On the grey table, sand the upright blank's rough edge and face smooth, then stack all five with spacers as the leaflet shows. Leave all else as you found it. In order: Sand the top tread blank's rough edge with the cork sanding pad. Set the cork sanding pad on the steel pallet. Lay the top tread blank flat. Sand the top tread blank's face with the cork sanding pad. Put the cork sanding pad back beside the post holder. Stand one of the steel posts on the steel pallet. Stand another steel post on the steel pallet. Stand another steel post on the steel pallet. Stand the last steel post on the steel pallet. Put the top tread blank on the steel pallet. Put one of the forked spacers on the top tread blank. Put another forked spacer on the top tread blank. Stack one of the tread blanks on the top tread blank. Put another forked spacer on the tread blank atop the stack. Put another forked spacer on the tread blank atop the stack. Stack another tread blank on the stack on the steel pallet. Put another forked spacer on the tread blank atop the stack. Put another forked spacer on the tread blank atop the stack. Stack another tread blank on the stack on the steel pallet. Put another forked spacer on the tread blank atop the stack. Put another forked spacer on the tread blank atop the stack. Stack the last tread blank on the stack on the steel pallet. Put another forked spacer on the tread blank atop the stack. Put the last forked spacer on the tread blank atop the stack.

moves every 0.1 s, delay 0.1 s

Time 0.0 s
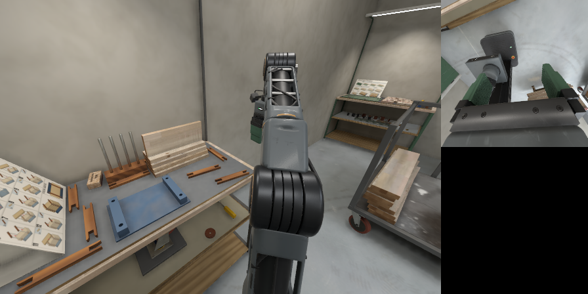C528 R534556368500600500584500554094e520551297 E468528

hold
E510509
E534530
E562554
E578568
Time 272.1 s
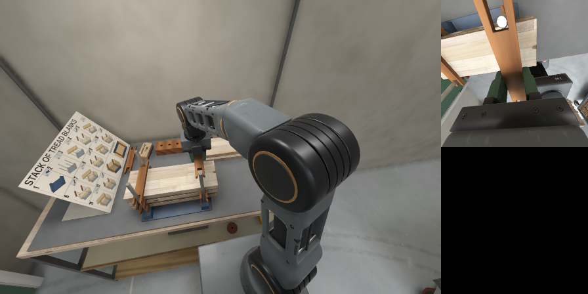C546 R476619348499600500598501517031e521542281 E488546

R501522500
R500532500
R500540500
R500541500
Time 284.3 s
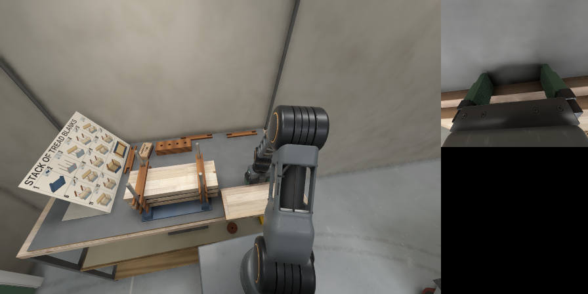C546 R541680359500600499598501518090e536558316 E488546

R502502486
hold
R501502495
hold
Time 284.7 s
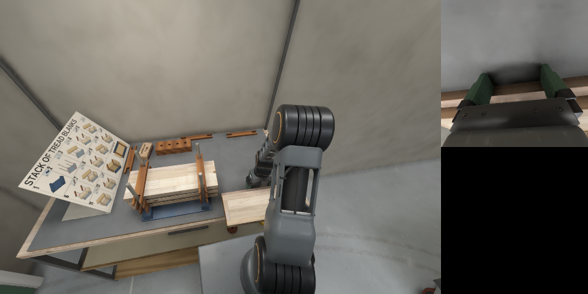C546 R542680355500600499598501518089e537557314 E488546

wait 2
R500494500
R500484502
R500472504501499500500
R500466504502498499500
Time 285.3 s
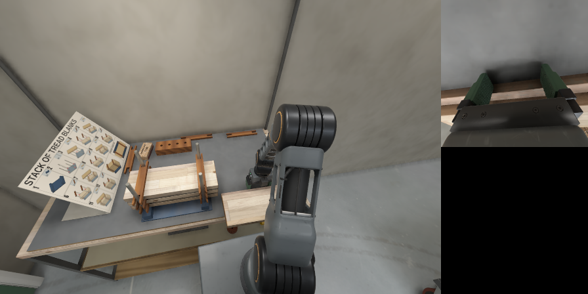C546 R542677355500600499598500518089e537555312 E488546

R501472504506491497500
R501482506511484496500
R500489509515479495500
R500490511516477494500
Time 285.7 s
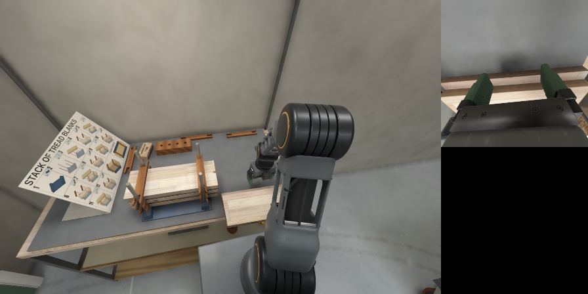C546 R542666357503600508595495530089e535549302 E488546

R500490513517476493500
R500491514517477492500
R499491515518478491500
R498490517518478491500
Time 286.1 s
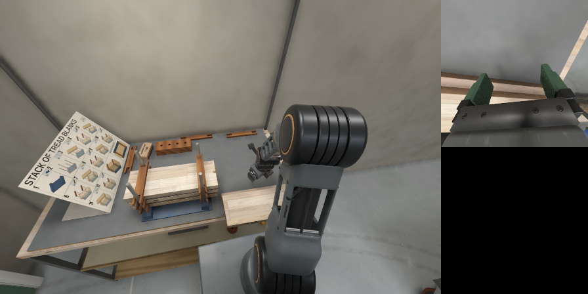C546 R542662362506594533579475557089e534546297 E488546

R498489519518479491500
R499489520519480490500
R499490520520481490500
R498490522520481490500
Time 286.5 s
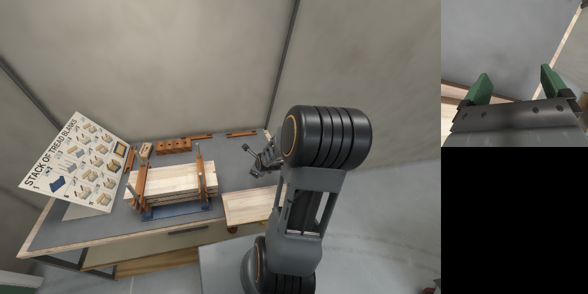C546 R541657370503581559553449567089e534546296 E488546

R499489524521482489500
R499489525522483489500
R499490525522484489500
R498490525523485489500
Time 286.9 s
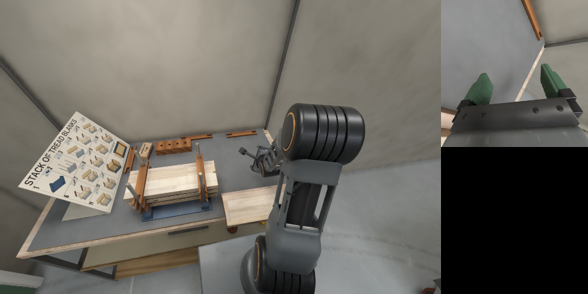C546 R541653380496559580525423558089e537548301 E488546

R498490524523486489500
R498490520521488490500
R499493514516491492500
R499495509510494495500
